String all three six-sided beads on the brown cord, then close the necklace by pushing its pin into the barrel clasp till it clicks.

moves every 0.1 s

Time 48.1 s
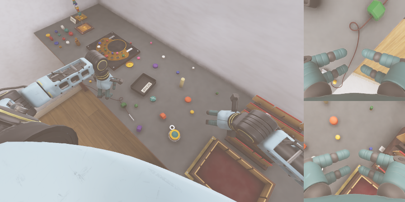C560 R567634307504587550600500492014t519485609i519515609m481515609r481485609e611588218 L443655350498600498481498402024t519520609i519480609m481480609r481520609e400587290 E522560

L453495549501473502500
L454496549501473502500
L456498547502474503500
L459502543502476503500
L469510533502482502500
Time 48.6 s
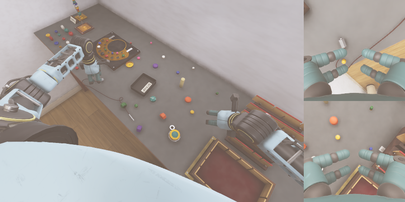C560 R567634307504587550600500492014t519485609i519515609m481515609r481485609e611588218 L421655373496600498524499403024t519520609i519480609m481480609r481520609e407587299 E522560

L479517521501488502500
L490518510501494502500
L496515503
hold
hold
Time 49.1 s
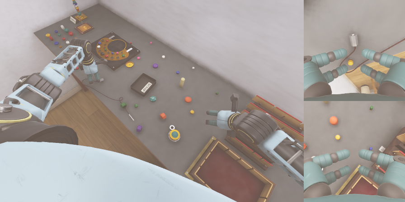C560 R567634306504587550600500492014t519485609i519515609m481515609r481485609e611588217 L417661378495600498532499405024t519520609i519480609m481480609r481520609e414587304 E522560

L501500499
hold
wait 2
L501502499
L502506499
L503512499500499500500
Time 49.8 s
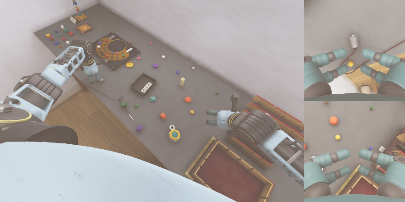C560 R567634307504587550600500492014t519485609i519515609m481516609r481485609e611588218 L418662378495600498532500405024t519520609i519480609m481480609r481520609e415587305 E522560

L503516499
L503517499
L502514499
L501510499
L500506499
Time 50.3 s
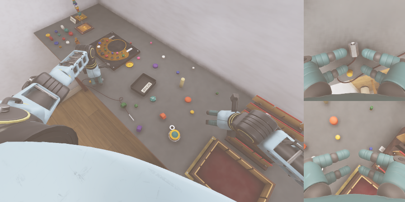C560 R567634306504587550600500492014t519485609i519515609m481515609r481485609e611588217 L419669378495600498533499406024t519520609i519480609m481480609r481520609e420588306 E522560

L500503499
hold
hold
hold
L500497499t500496500i500504500m500505500r500495500
L500494499
